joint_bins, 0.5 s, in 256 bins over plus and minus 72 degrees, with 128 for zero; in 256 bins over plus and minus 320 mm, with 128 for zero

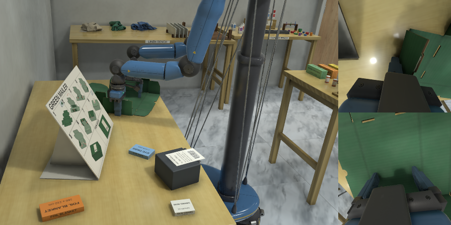R joints -19 10 78 14 -83 -72, 471 -22 18, 0 26 -97, 100 -1 0, 94. L joints 0 6 83 0 -89 -1, 468 218 12, 0 0 -100, -2 -100 0, 0. Torso joints 750. Base. Camera 56 1596 671, 11 -91 -41, -99 -15 6

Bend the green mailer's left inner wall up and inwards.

128 128 128 128 128 128 255 125 128 132 128 125 131 0 128 128 128 128
